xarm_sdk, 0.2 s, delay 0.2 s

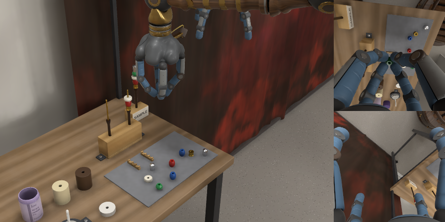R 660 -231 278, 0 0 -100, 0 100 0, 195, tips 0 -110 179, 109 0 179, 0 109 179, -109 0 179. L 585 117 195, 0 0 -100, -57 -82 0, 14, tips 0 17 179, 17 1 179, 1 -17 179, -16 0 179. Camera -237 864 852, 61 -57 -55, -68 -73 0
right.set_servo_cartesian([659.5, -230.9, 277.5, 180.0, -0.1, -180.0])
right.set_gripper_position(850)
right.move_thumb(0.0, -109.6, 178.9)
right.move_index(109.4, 0.0, 179.0)
right.move_middle(0.0, 109.4, 179.0)
right.move_ring(-109.4, 0.0, 179.0)
left.set_servo_cartesian([584.7, 117.4, 195.5, -179.8, -0.1, -35.1])
left.set_gripper_position(60)
left.move_thumb(0.0, 16.6, 179.2)
left.move_index(16.8, 0.7, 179.1)
left.move_middle(0.6, -16.8, 179.1)
left.move_ring(-16.4, 0.0, 179.2)

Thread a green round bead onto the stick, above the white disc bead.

right.set_servo_cartesian([659.6, -230.9, 277.4, 180.1, -0.1, -180.0])
left.set_servo_cartesian([652.9, 159.7, 238.1, -179.8, -0.1, -35.0])
left.set_gripper_position(2)
left.move_thumb(0.0, 12.2, 176.9)
left.move_index(9.8, -1.3, 176.1)
left.move_middle(-1.4, -9.8, 176.1)
left.move_ring(-8.4, 0.3, 175.2)
